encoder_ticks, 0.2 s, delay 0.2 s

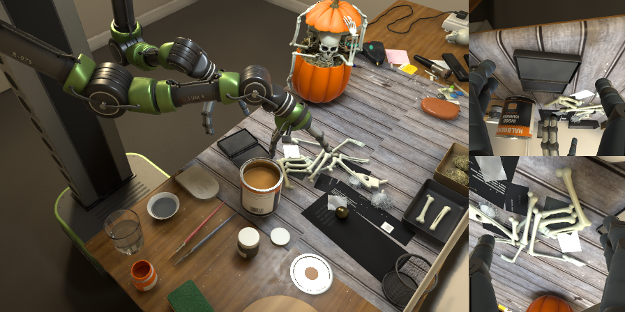R joints -40 46 54 -11 -45 -163, 675 265 100, 21 17 -96, -85 -46 -26, 126, tips 0 -75 146, 12 74 147, -12 74 147. L joints -5 -20 136 -37 -85 -94, 430 248 67, 46 -10 -88, 22 98 0, 121, tips 0 70 146, 12 -68 147, -12 -68 147. Torso joints 519. Camera 979 -337 801, -45 50 -75, 75 66 0
1588,2570,2661,1922,1533,189,126,0,-75,146,12,74,147,-12,74,147,1989,1822,3600,1632,1086,974,121,0,70,146,12,-68,147,-12,-68,147,519

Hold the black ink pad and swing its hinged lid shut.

1578,2574,2639,1917,1558,154,126,0,-75,146,12,74,147,-12,74,147,1989,1822,3600,1631,1086,974,122,0,70,145,12,-69,147,-12,-69,147,519
